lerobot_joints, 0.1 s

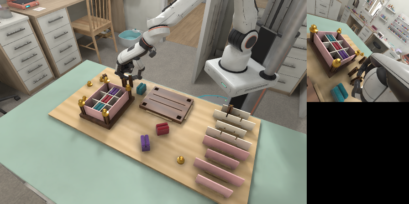R joints -4 18 105 -45 34 49, 699 3 57, 0 0 -100, 91 -42 0, 2, tips 25 49 154, 26 83 156, 9 61 96, -14 57 86, -30 57 77. Torso joints 393. Camera 853 740 632, -25 -67 -70, -94 35 1
{"j1.pos": -4.3, "j2.pos": 17.6, "j3.pos": 105.2, "j4.pos": -45.3, "j5.pos": 33.6, "j6.pos": 48.5, "grip.pos": 1, "thumb_x.pos": 24.7, "thumb_y.pos": 49.0, "thumb_z.pos": 153.8, "index_x.pos": 26.1, "index_y.pos": 82.7, "index_z.pos": 156.3, "middle_x.pos": 9.3, "middle_y.pos": 61.0, "middle_z.pos": 96.3, "ring_x.pos": -13.6, "ring_y.pos": 57.2, "ring_z.pos": 85.7, "little_x.pos": -29.7, "little_y.pos": 56.9, "little_z.pos": 77.3, "t1.pos": 392.7}

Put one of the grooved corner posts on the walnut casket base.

{"j1.pos": -4.3, "j2.pos": 17.1, "j3.pos": 105.1, "j4.pos": -44.9, "j5.pos": 34.2, "j6.pos": 47.7, "grip.pos": 0, "thumb_x.pos": 25.6, "thumb_y.pos": 58.9, "thumb_z.pos": 149.8, "index_x.pos": 27.5, "index_y.pos": 73.7, "index_z.pos": 151.6, "middle_x.pos": 9.3, "middle_y.pos": 61.2, "middle_z.pos": 93.3, "ring_x.pos": -13.7, "ring_y.pos": 57.9, "ring_z.pos": 82.8, "little_x.pos": -29.7, "little_y.pos": 57.8, "little_z.pos": 75.1, "t1.pos": 392.8}
